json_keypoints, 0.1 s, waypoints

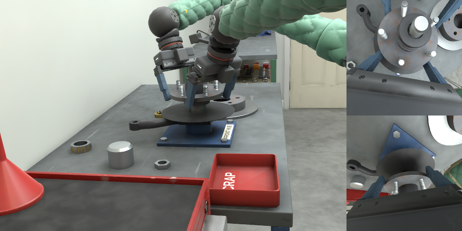R 682 -148 113, -19 38 -90, -90 -43 0, 110. L 636 -53 113, 18 -39 -90, -90 -44 1, 110. Camera 827 935 373, -9 -95 -29, -99 12 -7
{"right": {"points": [704.5, -194.3, 221.0, 740.3, -119.9, 112.4, 623.2, -176.5, 112.8]}, "left": {"points": [613.6, -6.5, 221.7, 577.4, -81.8, 113.8, 694.3, -24.9, 113.1]}}

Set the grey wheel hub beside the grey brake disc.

{"right": {"points": [702.8, -191.5, 220.6, 738.2, -115.4, 113.1, 621.2, -171.9, 113.0]}, "left": {"points": [615.0, -10.6, 221.9, 579.6, -86.5, 114.2, 696.4, -29.4, 113.9]}}
